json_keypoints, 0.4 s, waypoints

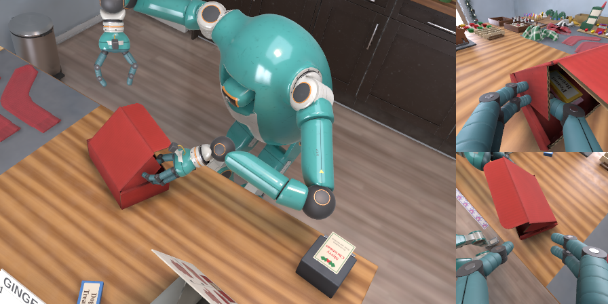R 490 -188 238, 24 43 -87, 91 -41 5, 60, tips 0 -39 146, 12 38 147, -12 38 146. L 549 88 110, 70 -51 -49, -58 -81 1, 2, tips 0 9 144, 12 -13 147, -12 -7 146. Base. Camera 1001 817 1128, -50 -48 -72, -77 63 12
{"right": {"points": [461.4, -239.9, 342.6, 453.5, -172.2, 236.1, 526.5, -204.6, 240.1], "thumb": [0.0, -38.8, 145.7], "index": [11.5, 38.4, 146.5], "middle": [-11.5, 38.2, 146.4]}, "left": {"points": [464.0, 149.6, 169.0, 542.2, 79.3, 110.1, 554.9, 97.0, 109.8], "thumb": [0.0, 8.6, 144.4], "index": [11.5, -13.0, 147.3], "middle": [-11.5, -7.3, 146.0]}, "base": [0.0, 0.0, 0.000]}

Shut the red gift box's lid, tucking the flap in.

{"right": {"points": [511.7, -112.5, 341.4, 469.8, -78.8, 226.8, 550.0, -83.8, 224.2], "thumb": [0.0, -39.0, 145.7], "index": [11.5, 39.2, 146.5], "middle": [-11.5, 38.6, 146.4]}, "left": {"points": [465.9, 150.0, 166.9, 543.1, 79.8, 106.9, 555.0, 95.9, 106.6], "thumb": [0.0, -5.5, 137.2], "index": [11.5, 0.6, 142.3], "middle": [-11.5, 4.1, 140.8]}}
